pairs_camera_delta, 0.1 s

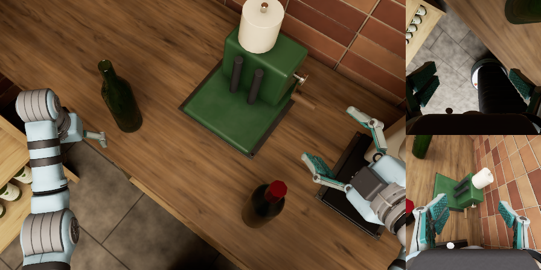R 214 5 561, -29 -59 75, 50 -77 -40, 90. L -313 32 864, -1 38 93, 99 -12 6, 120. Camera 1820, 1 -38 -93

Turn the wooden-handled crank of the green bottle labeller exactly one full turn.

R: position x=-6 y=-24 z=+46 rotation rx=+1.0 ry=+2.0 rz=+0.8 | L: position x=+0 y=+0 z=+0 rotation rx=-0.1 ry=+0.1 rz=+0.0
